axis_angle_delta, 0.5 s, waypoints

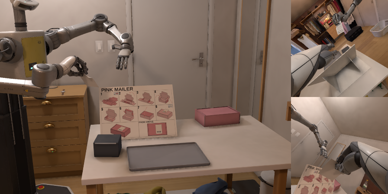R 528 -253 397, 28 77 -58, 20 54 82, 0, tips 17 44 134, 24 55 135, 6 57 135, -12 52 130. L 582 186 325, 3 -17 -98, -17 97 -18, 40, tips 30 -104 102, 29 -155 105, 5 -166 110, -19 -156 105. Base. Camera 1152 -1536 633, -23 94 -25, 97 24 -2

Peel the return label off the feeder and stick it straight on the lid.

right position: 0.1 -0.2 -0.1; rotation: 0.94 0.26 0.21 0.1; thumb: -0.5 1.3 -0.5; index: -0.2 -1.0 -0.4; middle: 0.0 -0.5 -0.2; ring: 0.0 0.0 0.0
left position: 0.1 -0.2 0.0; rotation: 0.99 0.06 0.09 0.1; gripper: 4.0; thumb: 0.0 0.0 0.1; index: 0.0 0.0 0.0; middle: 0.0 0.1 0.1; ring: 0.0 0.0 0.0
base: -0.6 3.9 -2.1
